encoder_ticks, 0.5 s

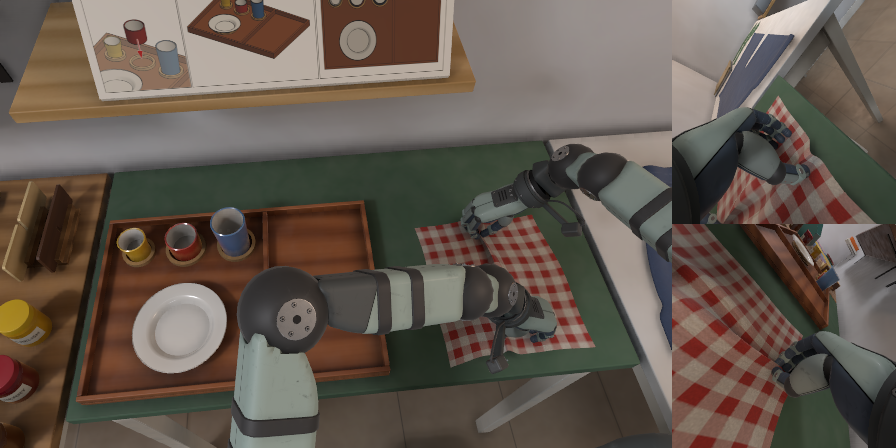R joints 121 32 46 73 30 -55 -109, 565 -172 10, 0 1 -100, 7 100 1, 0, tips 14 37 100, 17 49 103, 3 50 103, -10 52 102. L joints 124 -2 70 98 25 -17 -62, 367 -183 12, 0 -1 -100, -1 100 -1, 43, tips 12 -8 104, 18 -62 105, 3 -64 105, -10 -63 102. Torso joints 522. Base. Camera 140 137 755, 53 -5 -84, -9 -100 0
3425,2411,2574,2875,2389,1422,804,0,14,37,100,17,49,103,3,50,103,-10,52,102,3453,2024,2841,3163,2338,1859,1339,43,12,-8,104,18,-62,105,3,-64,105,-10,-63,102,522,0,0,2048

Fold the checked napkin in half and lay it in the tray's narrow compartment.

3422,2405,2581,2879,2387,1431,814,0,15,47,96,17,38,101,3,44,102,-10,46,102,3449,2004,2839,3141,2338,1855,1341,19,13,-15,104,18,-55,105,3,-57,105,-10,-54,102,522,0,0,2048
